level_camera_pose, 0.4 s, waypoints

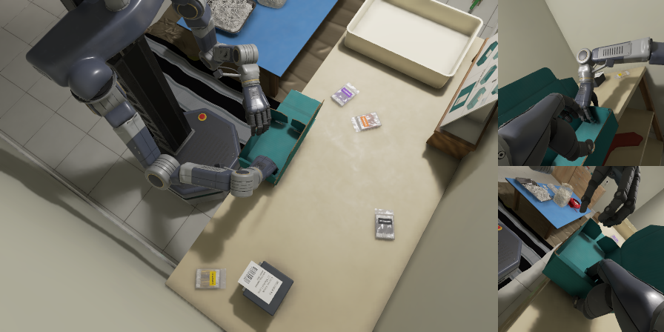R -39 1171 423, 5 100 -2, 46 0 89, 13, tips 16 35 123, 21 63 126, 4 62 125, -12 61 121, -28 60 109. L -65 1068 558, -5 89 -46, -33 42 85, 49, tips 15 -17 124, 21 -80 125, 4 -82 125, -13 -80 122, -28 -82 109. Base. Camera 1194, -7 93 36, 100 7 0
R490793356505600498546500589013t500500500i500500500m500500500r500500500l500500500 L484767390495589454467542585049t500500500i500500500m500500500r500500500l500500500 B500500500

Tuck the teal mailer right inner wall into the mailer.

R490793356505600498546500589009t500502499i499498499m500499500l500499500 L476769378509592461443537574050t500502500m500503500l500499500
